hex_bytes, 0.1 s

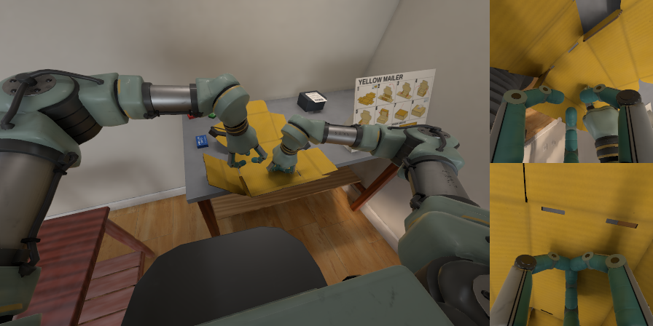R 134 502 438, -7 97 24, -8 24 -97, 0, tips 0 -9 132, 7 2 130, -6 3 131. L 13 385 375, 22 96 17, -13 -15 98, 25, tips 0 22 133, 17 -10 132, -16 -10 133. Base. Camera 504, 0 73 68, 100 0 0

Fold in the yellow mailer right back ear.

800800800800800800FFF8008008008008008008008008007F48178E5800800800E2D8008008007F2809800813806801800800800
